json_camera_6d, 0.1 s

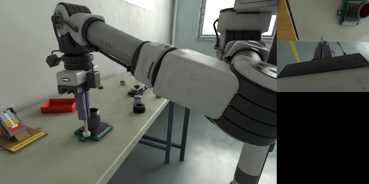R -141 57 431, -1 95 32, 19 -32 93, 5. Base. Camera 356, 1 -95 -33
{"arm": {"position": [-0.141, 0.057, 0.431], "rotation": [-0.982, -0.068, 0.175, 0.187, -0.318, 0.929], "gripper": 0.005}, "base": [0.000, 0.000, 0.000]}

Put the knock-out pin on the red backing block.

{"arm": {"position": [-0.149, 0.024, 0.469], "rotation": [-0.982, -0.068, 0.175, 0.188, -0.321, 0.928], "gripper": 0.000}, "base": [0.000, 0.000, 0.000]}
